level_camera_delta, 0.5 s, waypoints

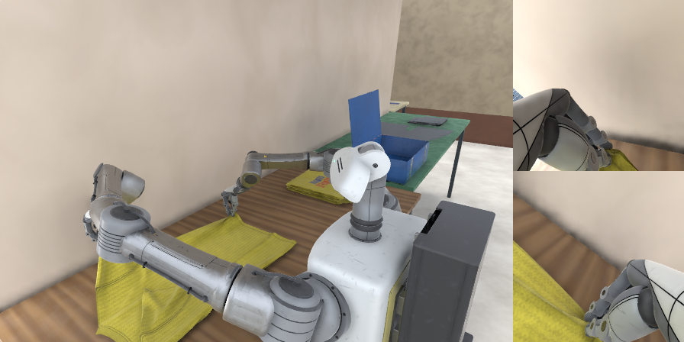R -125 686 1268, 0 100 0, -77 0 64, 0, tips 17 43 135, 26 55 136, 9 56 136, -11 51 131. L -533 598 963, -11 99 9, 99 11 9, 0, tips 17 -43 134, 25 -55 136, 6 -54 136, -11 -51 132. Base. Camera 741, -1 36 93, 100 2 0

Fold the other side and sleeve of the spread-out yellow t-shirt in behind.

R502498499500500500501t505538481i493478489m496488494r500501500 L505494496500502500500t505465483i494523489m500511494r500500500 B500500500
